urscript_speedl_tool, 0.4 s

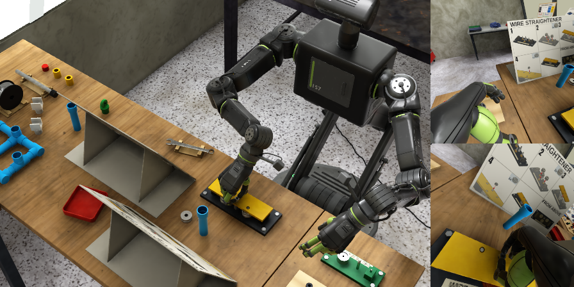R 38 1450 1114, 1 100 0, -75 1 -66, 1, tips 18 35 105, 18 58 107, 6 43 72, -10 40 64, -21 40 57. L 242 1363 914, -41 85 34, 62 -1 78, 71, tips 15 -4 124, 24 -89 125, 6 -90 125, -10 -40 66, -21 -39 60. Base. Camera 1497, -1 73 68, 100 2 0

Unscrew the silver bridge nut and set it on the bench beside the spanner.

speedl(in_tool([-0.019, -0.014, -0.086, 0.00, 0.00, -0.07]), a=5) # right
rq_move(255) # right
set_thumb([0.001, 0.003, 0.001]) # right
set_index([0.001, -0.003, 0.001]) # right
set_middle([0.000, 0.000, -0.011]) # right
set_ring([0.000, 0.000, -0.010]) # right
set_little([0.001, 0.000, -0.007]) # right
speedl(in_tool([0.052, 0.011, 0.031, -0.01, -0.06, -0.01]), a=5) # left
rq_move(67) # left
set_thumb([0.000, 0.000, 0.000]) # left
set_index([0.000, 0.000, 0.000]) # left
set_middle([0.000, 0.000, 0.000]) # left
set_ring([0.000, 0.000, 0.000]) # left
set_little([0.000, 0.000, 0.000]) # left
set_base([0.000, 0.000, 0.000])
